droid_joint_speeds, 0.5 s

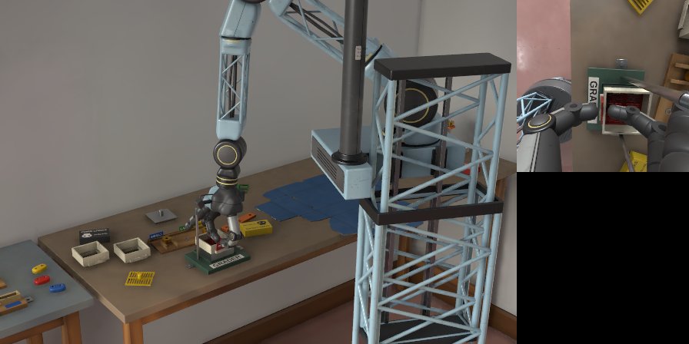R joints -65 50 6 127 1 -3 42, 213 483 68, -3 13 -99, 90 43 3, 14, tips 0 -20 158, 30 121 161, 0 18 160, -30 122 160. Torso joints 629. Base. Camera -1707 788 1078, 90 -20 -38, -21 -98 0

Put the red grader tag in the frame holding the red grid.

[0.00, -0.09, 0.01, 0.03, 0.01, 0.06, 0.00, 0.91, 0.000, 0.000, 0.000, 0.000, 0.001, -0.001, 0.000, 0.000, 0.000, 0.000, 0.000, 0.000, 0.000, 0.000, 0.000, 0.000]
